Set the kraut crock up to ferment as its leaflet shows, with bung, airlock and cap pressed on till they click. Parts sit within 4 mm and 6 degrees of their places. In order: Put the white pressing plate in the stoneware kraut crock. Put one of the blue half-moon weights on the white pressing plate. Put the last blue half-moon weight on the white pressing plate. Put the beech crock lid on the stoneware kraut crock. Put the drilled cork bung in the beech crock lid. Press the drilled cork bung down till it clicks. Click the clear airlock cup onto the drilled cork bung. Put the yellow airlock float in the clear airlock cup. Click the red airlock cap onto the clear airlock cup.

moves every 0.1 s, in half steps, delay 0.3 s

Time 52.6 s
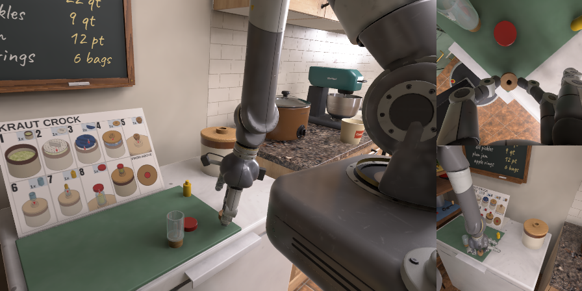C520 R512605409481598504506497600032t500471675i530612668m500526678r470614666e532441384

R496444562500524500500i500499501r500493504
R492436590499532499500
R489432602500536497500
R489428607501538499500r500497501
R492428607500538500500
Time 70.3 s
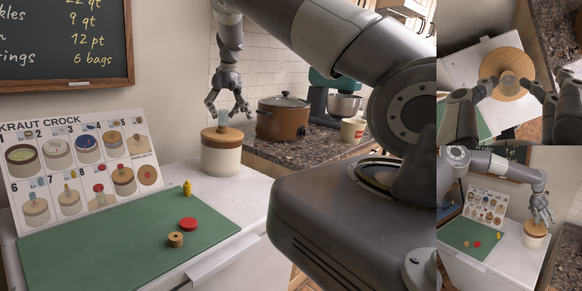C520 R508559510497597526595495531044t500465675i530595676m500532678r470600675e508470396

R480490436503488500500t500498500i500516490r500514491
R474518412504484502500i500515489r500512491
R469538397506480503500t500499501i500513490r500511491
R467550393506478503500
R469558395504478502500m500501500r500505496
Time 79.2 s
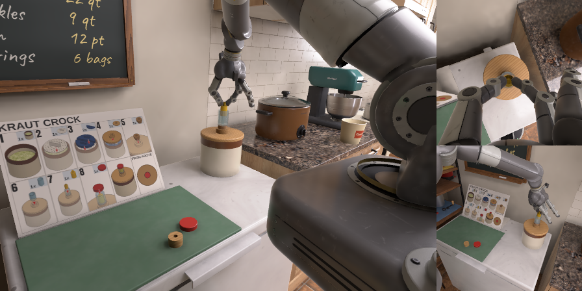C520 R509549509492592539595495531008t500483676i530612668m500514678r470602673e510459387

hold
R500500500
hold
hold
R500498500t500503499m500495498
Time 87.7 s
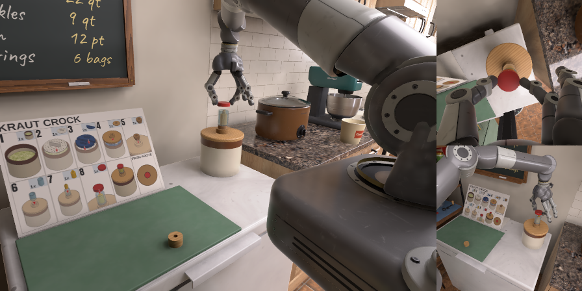C520 R509547509497599513595499532045t500464676i530601674m500532678r470601673e516469402

hold
hold
hold
R503510500503500503500
R503522500504500504500
R501524499
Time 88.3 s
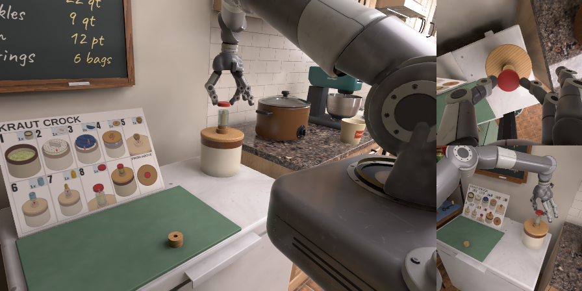C520 R509547510496599514595499532045t500464676i530601674m500532678r470601673e516469402

R500522500
R500522500
R503518500
R500510500
hold
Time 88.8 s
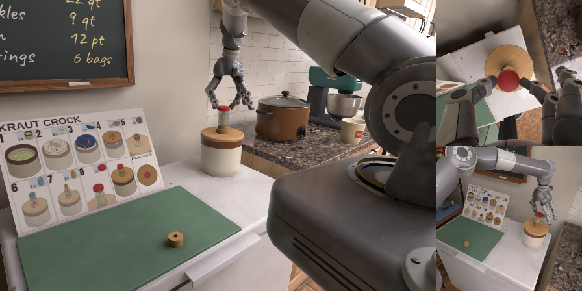C520 R509552510494599515595500532045t500464676i530601674m500532678r470601673e516469402

R500504500
hold
hold
R501510501t500510498i500502499m500485496r500501499
R501514501t500516496i500501499m500477493
R500518500t500518495i500498501m500473491r500498501
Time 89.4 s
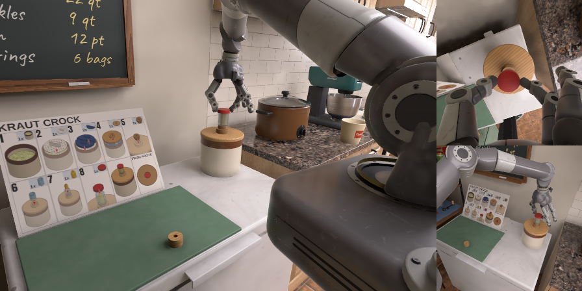C520 R509554510494599515595500532045t500464676i530601674m500532678r470601673e515469402

R501520499i500496502r500496502
R501518499t500518495i500495502r500495503
Ri500496502r500496502
R500506500
R500500500
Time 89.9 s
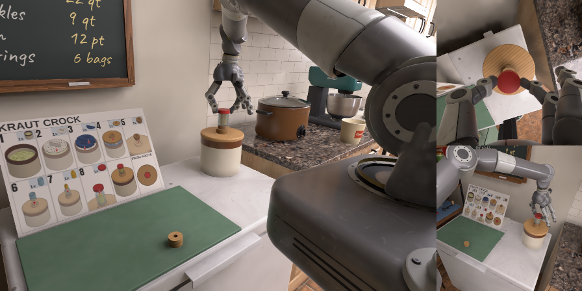C520 R509556510494599516595501532043t500465675i530599674m500531677r470599674e515470402

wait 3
R501500501t500509498m500486497r500499500
Rt500500499m500499500r500501500
R501498499t500498500m500501500r500501500
R501494499t500498500m500502500
R500480500t500497500m500503500r500499500e499498499
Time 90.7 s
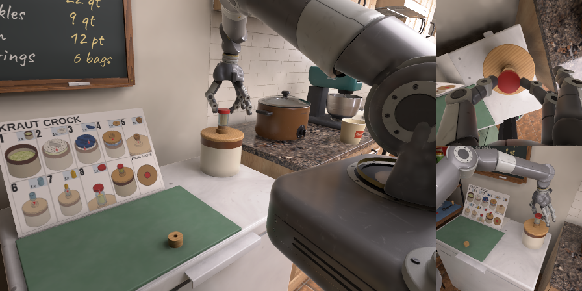C520 R509555510494599515595500532044t500464676i530596676m500531678r470595676e515470402

R501462499501500501500t500493500i500508496m500509500r500507496e500490494
R505448485506500503500t500485500i500517491m500517500r500517490
R509444469513500505500t500487500i500519489m500514500
R514456454517500506500t500491500i500516489m500509500r500516489
R517478445521500508500i500511491r500513490
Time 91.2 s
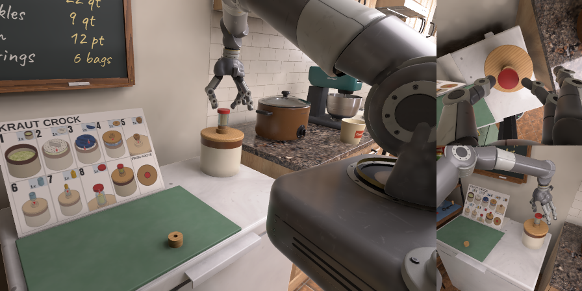C520 R509551510494599516595501532053t500460675i530597675m500536678r470597675e515468401

R520490445522500506500i500509492r500511492
R517492451520500506500i500507495
R514494459515500505500r500503498
R509498478510500502500r500501499
hold
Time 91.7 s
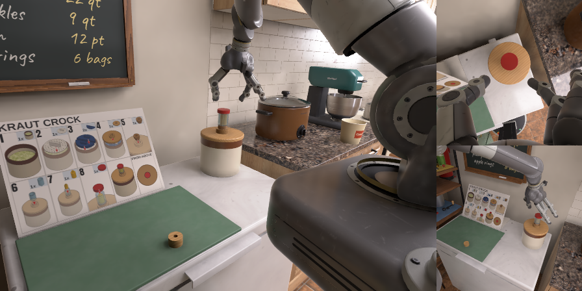C520 R513541497487593534595501532079t500448676i530621659m500550678r470623658e516448381

R499502501
Rr500502498
Rr500503497
hold
hold
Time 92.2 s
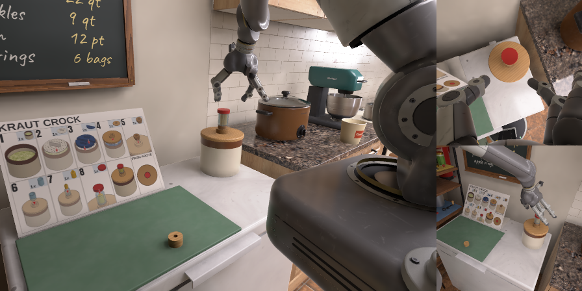C520 R515541493486591540595501533079t500447676i530624657m500550678r470622659e519442373

hold
hold
hold
hold
hold
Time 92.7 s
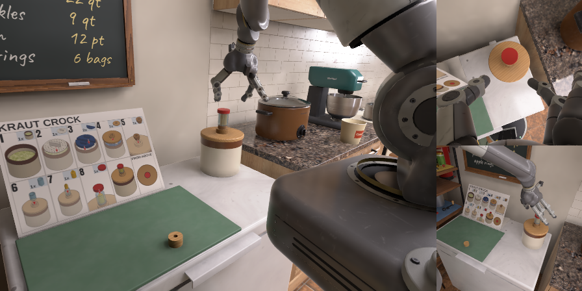C520 R515541493486591540595501533079t500447676i530624657m500550678r470622659e518442373

hold
hold
hold
hold
hold
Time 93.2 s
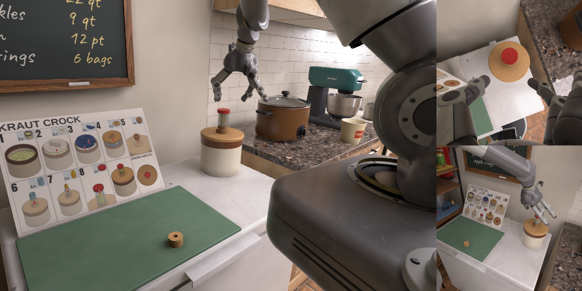C520 R515541493486591540595501533079t500447676i530624657m500550678r470622659e518442373

done
